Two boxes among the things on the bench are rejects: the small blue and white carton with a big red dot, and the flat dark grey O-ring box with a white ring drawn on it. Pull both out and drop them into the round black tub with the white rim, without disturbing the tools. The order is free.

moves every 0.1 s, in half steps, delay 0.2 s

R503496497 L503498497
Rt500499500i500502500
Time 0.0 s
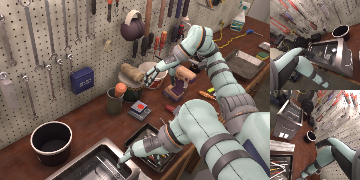C541 R539626407500600500402500482080t513490603i518589604m503590605e596620464 L520632329500600500598500518081t513510603i518411604m503411605e567578262

Rt500493497i500508496m500505498
Rt499487493i500515491m500512493
Rt500483489i500521486m500516490
Rt499485488i500516488m500516488
Ri500511490m500511491
Ri500506493
Rt501498498i500502497
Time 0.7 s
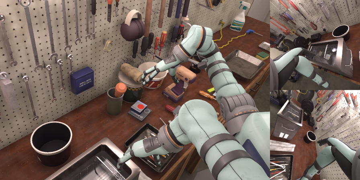C541 R539626407500600500402500482080t512473594i518606595m503605596e596620464 L520632329500600500598500518081t513510603i518411604m503411605e567578262

Ri500498501m500500501
R503500503t501505505i500491507m500494505
R503506513500504500500t501510508i500488509m500488509
R503514529502508499500t500511509i500488509m500487509
R502522546502512499500t500508506i500488508m500488508
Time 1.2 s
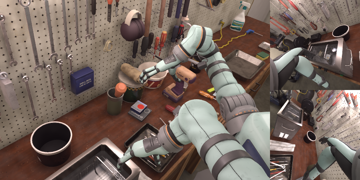C541 R539626408500600500402500482080t513471591i518606593m503608594e596622465 L520632329500600500598500518081t513510603i518411604m503411605e567578262

R502534561502516499500t500505503i500488507m500488506
R500544575502520499500t500504502i500487506m500488505
R500552581504524499500t500505502i500493503m500490502
R501558582504526499500t500507504i500496502m500496501 L503496497
R500564578503526497500t500508504i500497500m500497500
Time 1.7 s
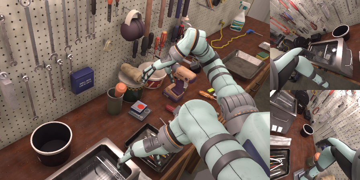C541 R538635422501600500400501495080t513482599i518590604m503590604e603633466 L520632329500600500598500518081t513510603i518411604m503411605e567578262

R499570571503526497500t500509503e528578487
R499578558504526499500t500505501i500497501m500496500e523582481
R497588547506526501500t500519503i500489501m500492500e522582474
R495594538507526499500t500504501i500502499m500499500e520582468
R493596529506528501500t500517503i500494501m500496501e511584460
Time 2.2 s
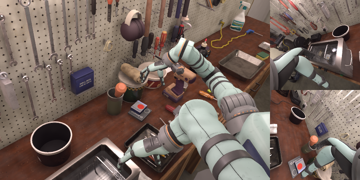C541 R537657444504600502402503522077t512492604i517581607m503583605e613658462 L520632329500600500598500518081t513510603i518411604m503411605e567578262

R492596522506530501500t500494498i500508498m500504500e508584454
R490598516506530501500
R489588512507526502500t500491498
R491574508507522502500
R493552504504516502500
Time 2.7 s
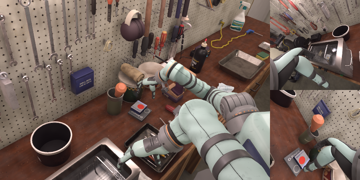C541 R535682451505600505411502545069t512500606i517581606m503582606e615676453 L520632329500600500598500518081t513510603i518411604m503411605e567578262

R497530500503510500500
R500514500e500516487
R502504499e499510493
R502500499
hold
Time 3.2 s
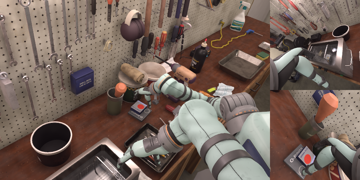C541 R533695453505600507417500556076t512495605i517583605m503583605e616684445 L520632329500600500598500518081t513510603i518411604m503411605e567578262

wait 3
R503496497
R505492496
hold
hold
R503496497
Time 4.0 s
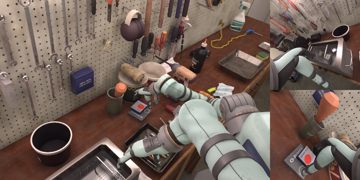C541 R533695453505600507417500556076t512495605i517584605m503583605e616685445 L520632329500600500598500518081t513510603i518411604m503411605e567578262

hold
R502498499
R497504503
R492512506
R486526512
R484540516
R489542512500502503500
